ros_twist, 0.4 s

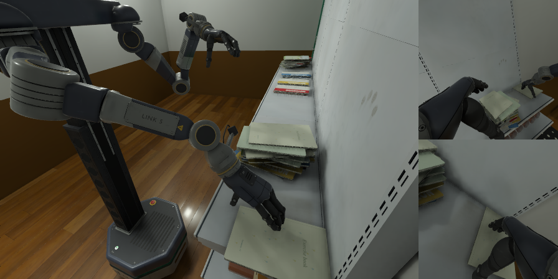R 730 -190 34, 6 0 -100, 99 -9 6, 96, tips 15 -12 123, 21 106 124, 4 107 125, -12 109 121, -28 104 102. L 501 196 322, 27 -52 -81, -90 16 -40, 96, tips 15 12 123, 21 -106 124, 4 -106 125, -13 -107 122, -28 -104 102. Camera 771 -516 452, -36 76 -53, 92 39 -6

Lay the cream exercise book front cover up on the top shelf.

right_twist: {linear: {x: 0.057, y: -0.021, z: -0.003}, angular: {x: 0.00, y: 0.09, z: -0.07}}
right_gripper: {position: 0.096}
right_thumb: {thumb_x: 0.000, thumb_y: 0.000, thumb_z: 0.000}
right_index: {index_x: 0.000, index_y: 0.000, index_z: 0.000}
right_middle: {middle_x: 0.000, middle_y: 0.000, middle_z: 0.000}
right_ring: {ring_x: 0.000, ring_y: 0.000, ring_z: 0.000}
right_little: {little_x: 0.000, little_y: 0.000, little_z: 0.000}
left_twist: {linear: {x: -0.004, y: 0.000, z: 0.001}, angular: {x: 0.00, y: 0.00, z: 0.00}}
left_gripper: {position: 0.096}
left_thumb: {thumb_x: 0.000, thumb_y: 0.000, thumb_z: 0.000}
left_index: {index_x: 0.000, index_y: 0.000, index_z: 0.000}
left_middle: {middle_x: 0.000, middle_y: 0.000, middle_z: 0.000}
left_ring: {ring_x: 0.000, ring_y: 0.000, ring_z: 0.000}
left_little: {little_x: 0.000, little_y: 0.000, little_z: 0.000}
